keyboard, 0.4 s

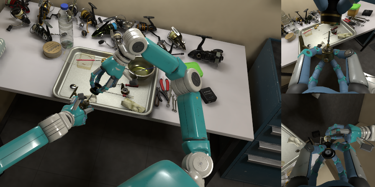R -40 840 712, -52 80 -31, -81 -57 -10, 21, tips 0 -15 121, 18 0 122, 0 19 122, -19 0 122. L -88 924 673, 33 54 77, 89 -46 -5, 28, tips 0 23 123, 25 0 123, 0 -19 122, -17 0 121. Camera 1097, 10 77 64, 99 -13 0

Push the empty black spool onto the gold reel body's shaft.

R> a6 f12 s6 x15 L> x16 middle 1 0 0
